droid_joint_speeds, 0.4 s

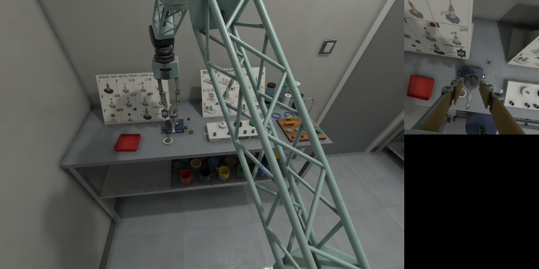R joints -18 46 78 0 57 18, 898 283 187, -1 -1 -100, 0 -100 1, 51. Torso joints 143. Camera 63 202 737, 72 -8 -69, -10 -99 0

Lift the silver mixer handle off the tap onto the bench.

[0.00, 0.03, 0.02, 0.00, -0.05, 0.00, 0.71, 0.000]
